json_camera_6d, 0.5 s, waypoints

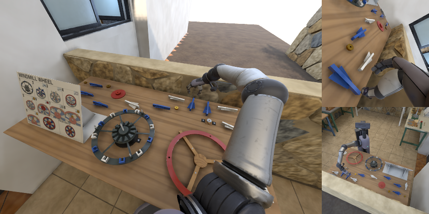R 213 -94 698, 6 60 79, -91 -29 29, 45, tips 13 10 105, 20 67 106, 5 68 105, -9 34 56. Base. Head -26 46. Camera 535, 0 -70 -72
{"arm": {"position": [0.213, -0.094, 0.698], "rotation": [-0.409, 0.740, -0.534, -0.911, -0.295, 0.290], "gripper": 0.045, "thumb": [0.013, 0.010, 0.105], "index": [0.020, 0.067, 0.106], "middle": [0.005, 0.068, 0.105], "ring": [-0.009, 0.034, 0.056]}, "base": [0.000, 0.000, 0.000], "head": [-0.448, 0.798]}

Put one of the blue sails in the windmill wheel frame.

{"arm": {"position": [0.225, -0.078, 0.727], "rotation": [-0.393, 0.755, -0.525, -0.918, -0.285, 0.277], "gripper": 0.035, "thumb": [0.013, 0.015, 0.104], "index": [0.020, 0.064, 0.106], "middle": [0.005, 0.064, 0.106], "ring": [-0.009, 0.034, 0.056]}, "base": [0.000, 0.000, 0.001], "head": [-0.447, 0.798]}
